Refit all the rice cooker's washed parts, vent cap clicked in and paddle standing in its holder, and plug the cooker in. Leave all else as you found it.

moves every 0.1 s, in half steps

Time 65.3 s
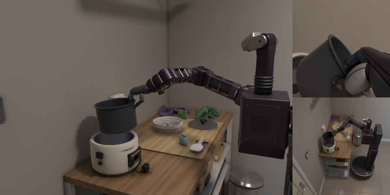C513 R481576519467593516406467499000t514532602i517543604m504541603r490540602l478547591e565550562

B502523498
hold
Rt498528484m500493496l500499500
hold
hold
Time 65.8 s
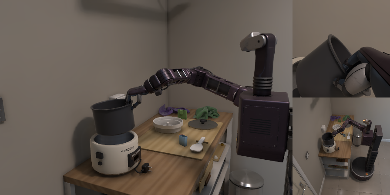C513 R480576517467593516406467500000t514532602i517543604m502540603r490540602l478547591e563550558

hold
hold
hold
hold
hold
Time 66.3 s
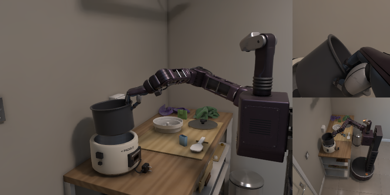C513 R479576516467593516406467500000t514532602i517543604m502540603r490540602l478547591e563550558

hold
R504510497502500510500
R505526498505500518500
R507534499505500522500
R508536497505500522500
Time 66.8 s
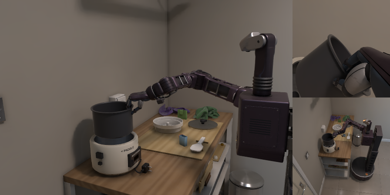C513 R480582516457588519410456499000t514532602i517543604m502540603r490540602l478547591e564554560

R509534495506500520500t497528484m502492495l500498499
R507530494505500518500
R509524495
R511520494m499494496
R511512494500500500500
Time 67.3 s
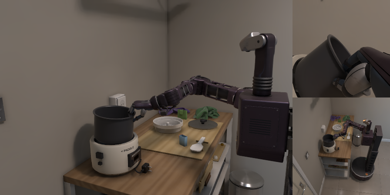C513 R482589516449584520414449498000t513531602i517543604m506540603r490540602l478547591e564561563

R511508494499500497500
R502508496499500493500
R494512499498500490500
R489522499498500490500
R491532500499500493500
